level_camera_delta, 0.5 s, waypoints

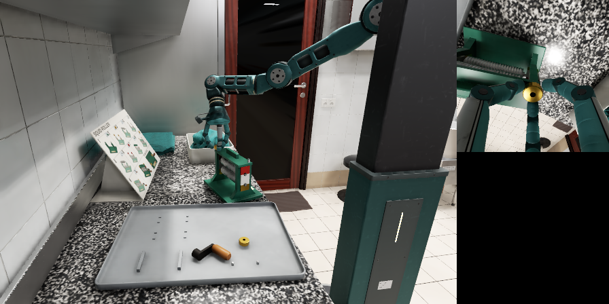R -41 351 1073, 0 100 0, -20 0 98, 30, tips 0 -23 153, 21 12 153, -20 11 153. Base. Camera 1358, 0 33 94, 100 -1 0

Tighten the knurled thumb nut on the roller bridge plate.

R500500501501562499478t500523488i472484482m528484482
